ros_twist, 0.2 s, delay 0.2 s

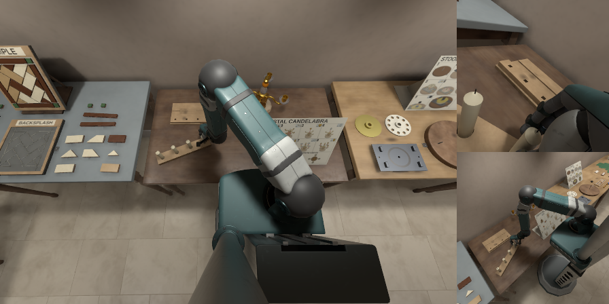R 434 315 85, -8 23 -97, 95 33 0, 18, tips 15 28 124, 24 60 126, 6 61 125. Base. Head 0 69. Camera -4 173 988, 36 0 -93, 0 -100 0

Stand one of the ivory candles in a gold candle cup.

twist: {linear: {x: 0.001, y: -0.004, z: 0.031}, angular: {x: 0.00, y: 0.00, z: 0.00}}
gripper: {position: 0.001}
thumb: {thumb_x: 0.005, thumb_y: 0.030, thumb_z: -0.008}
index: {index_x: -0.003, index_y: 0.004, index_z: -0.007}
middle: {middle_x: 0.000, middle_y: 0.006, middle_z: -0.008}
cmd_vel: {linear: {x: 0.000, y: 0.000}, angular: {z: 0.00}}
head: {pan: 0.00, tilt: 0.00}
